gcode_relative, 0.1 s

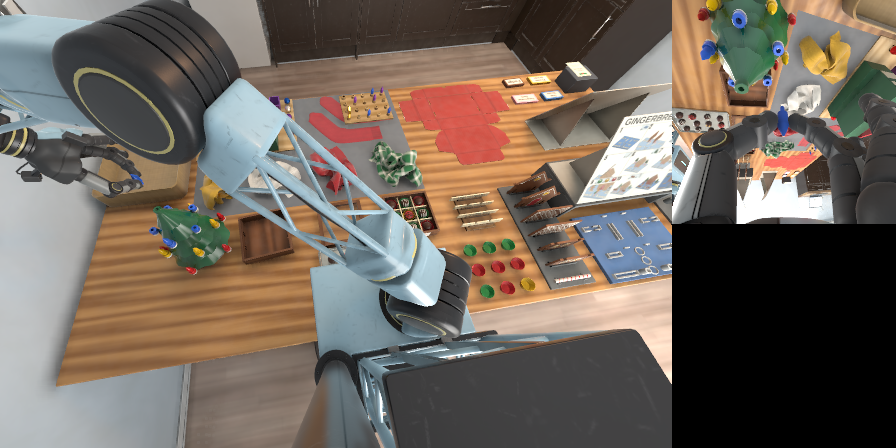R 454 651 1145, 19 -37 -91, 97 22 12, 9, tips 0 -19 175, 30 95 176, 0 14 177, -30 96 176. Base. Camera 1 194 1655, 43 -7 -90, -16 -99 0

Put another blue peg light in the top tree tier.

G91 G1 X-16.3 Y11.2 Z-17.4 A0.0 B0.0 C0.0 S0.0
